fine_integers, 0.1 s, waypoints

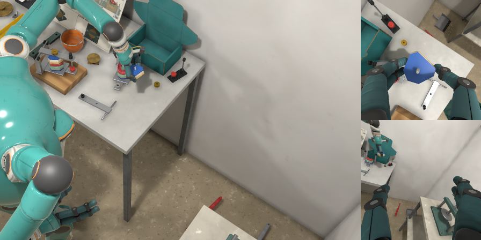R 155 -370 347, 90 42 -9, 40 -76 52, 126, tips 0 -75 146, 12 74 147, -12 74 147. L 471 189 176, 33 -12 -94, -37 -93 -2, 53, tips 0 35 145, 12 -33 147, -12 -38 147. Base. Camera 143 -971 1629, 25 51 -83, 95 -31 10
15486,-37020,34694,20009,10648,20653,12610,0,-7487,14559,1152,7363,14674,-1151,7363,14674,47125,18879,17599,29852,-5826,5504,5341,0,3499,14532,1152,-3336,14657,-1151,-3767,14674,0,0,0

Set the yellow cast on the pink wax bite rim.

15492,-37019,34693,20152,10683,20540,12610,0,-7487,14559,1151,7360,14675,-1152,7360,14675,47124,23645,17598,31249,3061,5491,3943,0,1881,14209,1151,-2107,14449,-1151,-2460,14526,-33,-7,0
